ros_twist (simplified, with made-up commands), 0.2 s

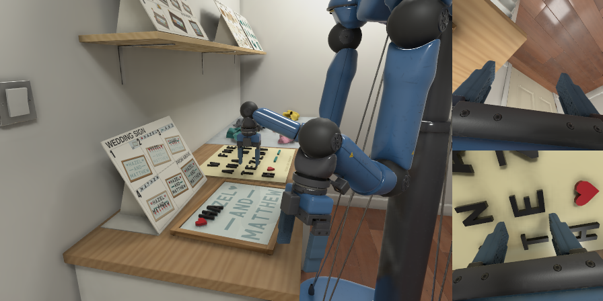R 420 -294 48, 0 1 -100, -95 30 0, 63. L 374 435 108, 17 12 -98, -30 95 6, 94. Base. Camera 501 944 463, 1 -96 -28, -100 -1 -2

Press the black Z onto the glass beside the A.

right_twist: {linear: {x: -0.077, y: -0.211, z: -0.006}, angular: {x: 0.00, y: 0.00, z: 0.05}}
right_gripper: {position: 0.063}
left_twist: {linear: {x: 0.000, y: 0.000, z: 0.000}, angular: {x: 0.00, y: 0.00, z: 0.00}}
left_gripper: {position: 0.094}
cmd_vel: {linear: {x: 0.000, y: 0.000}, angular: {z: 0.00}}
